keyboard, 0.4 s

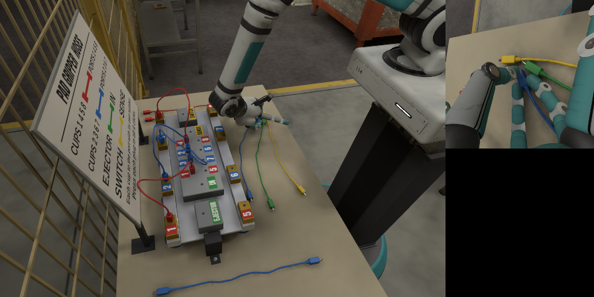R 139 646 773, 52 67 52, -48 74 -47, 15, tips 0 -14 147, 112 -36 130, 12 11 148, -12 11 148, -113 -37 129. Base. Camera 668, 1 73 69, 100 -1 0

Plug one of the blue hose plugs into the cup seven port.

> r13 x15 middle -3 0 -1 ring 4 0 -1
